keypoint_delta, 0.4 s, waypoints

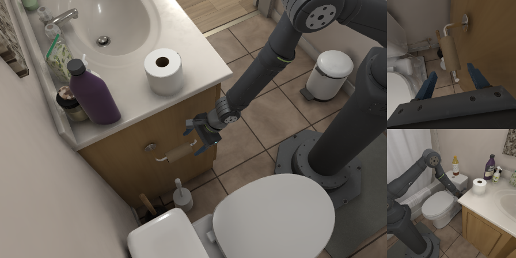R -48 977 470, -54 83 -10, -47 -20 86, 75. Camera 1612, -4 88 47, 100 4 0

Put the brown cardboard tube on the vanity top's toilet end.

R459550491
